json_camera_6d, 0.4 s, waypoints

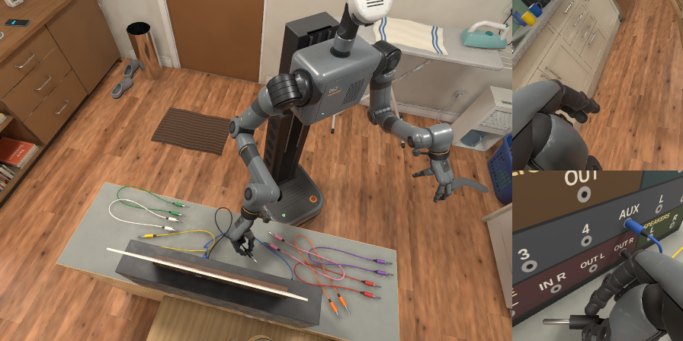R -35 287 992, 28 83 49, -92 38 -12, 2, tips 16 33 124, 24 57 125, 6 45 63, -14 43 56. L 665 63 1070, -5 52 85, -50 -75 43, 96, tips 17 13 122, 29 -106 123, 6 -107 125, -18 -107 121. Base. Camera 1076, 5 -52 -85
{"right": {"position": [-0.035, 0.287, 0.992], "rotation": [0.281, 0.416, -0.865, -0.918, 0.381, -0.115], "gripper": 0.002, "thumb": [0.016, 0.033, 0.124], "index": [0.024, 0.057, 0.125], "middle": [0.006, 0.045, 0.063], "ring": [-0.014, 0.043, 0.056]}, "left": {"position": [0.665, 0.063, 1.070], "rotation": [-0.864, 0.405, -0.298, -0.500, -0.749, 0.434], "gripper": 0.096, "thumb": [0.017, 0.013, 0.122], "index": [0.029, -0.106, 0.123], "middle": [0.006, -0.107, 0.125], "ring": [-0.018, -0.107, 0.121]}, "base": [0.000, 0.000, 0.000]}

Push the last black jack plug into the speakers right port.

{"right": {"position": [-0.106, 0.233, 0.978], "rotation": [0.080, 0.446, -0.892, -0.985, 0.173, -0.002], "gripper": 0.000, "thumb": [0.019, 0.045, 0.119], "index": [0.023, 0.046, 0.121], "middle": [0.006, 0.045, 0.064], "ring": [-0.013, 0.043, 0.057]}, "left": {"position": [0.665, 0.062, 1.070], "rotation": [-0.864, 0.405, -0.298, -0.501, -0.749, 0.434], "gripper": 0.096, "thumb": [0.017, 0.013, 0.122], "index": [0.029, -0.106, 0.123], "middle": [0.006, -0.107, 0.125], "ring": [-0.018, -0.107, 0.121]}, "base": [0.000, 0.000, 0.000]}
